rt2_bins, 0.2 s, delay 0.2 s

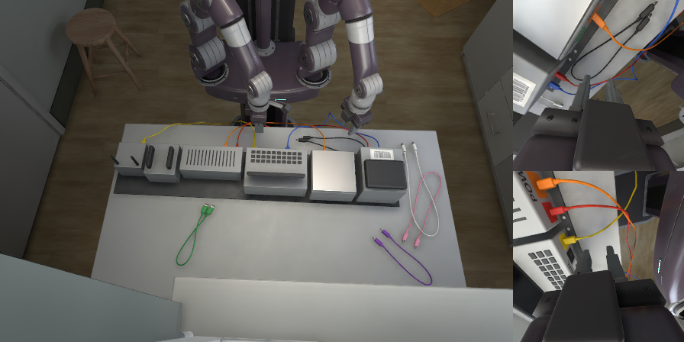R 276 0 102, 0 0 -100, -100 3 0, 30. L 283 305 116, 0 -1 -100, -87 -49 0, 30. Base. Camera 914 38 1139, -41 -4 -91, -4 100 -2

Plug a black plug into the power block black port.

0 128 128 128 128 128 128 173 128 128 128 128 128 128 172 128 168 128
